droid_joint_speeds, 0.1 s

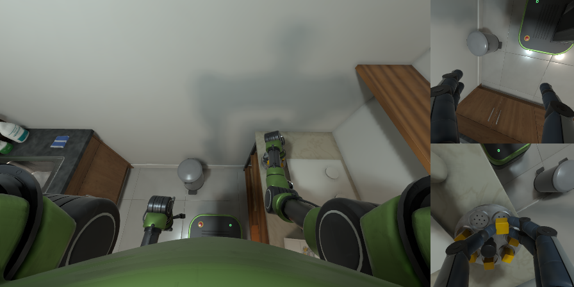R joints 9 13 68 -34 -94 -75, 497 -338 903, -2 8 -100, 41 91 6, 17, tips 0 -18 145, 12 17 146, -12 16 147. L joints -3 -44 125 0 -105 9, 173 231 953, 28 9 -96, -96 -6 -28, 126, tips 0 75 145, 12 -74 147, -12 -74 147. Torso joints 833. Base. Camera 98 2 1821, 50 1 -87, 3 -100 0

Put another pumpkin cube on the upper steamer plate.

[0.01, 0.01, -0.04, 0.00, 0.03, 0.01, 0.98, 0.000, 0.000, 0.000, 0.000, 0.000, 0.000, 0.000, 0.000, 0.000, 0.01, 0.00, 0.00, 0.00, 0.00, -0.01, 0.00, 0.000, 0.000, 0.000, 0.000, 0.000, 0.000, 0.000, 0.000, 0.000, 0.000, 0.000, 0.000, 0.00]
